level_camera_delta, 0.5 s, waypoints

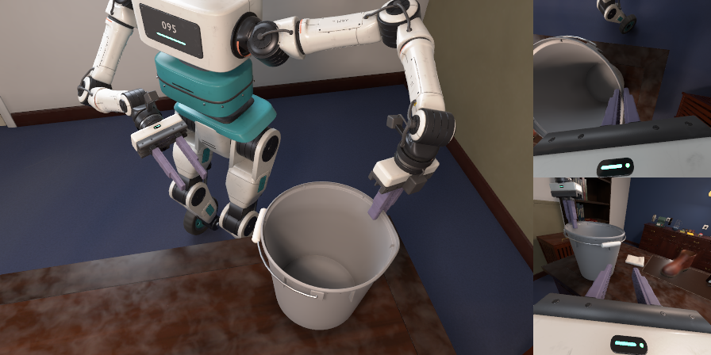R -171 738 671, 60 28 -75, -78 0 -63, 48. L 250 743 580, -17 98 4, 88 13 45, 8. Camera 993, 0 74 68, 100 -1 0

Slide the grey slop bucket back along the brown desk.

R500499500500500500500 L544500482499523498492
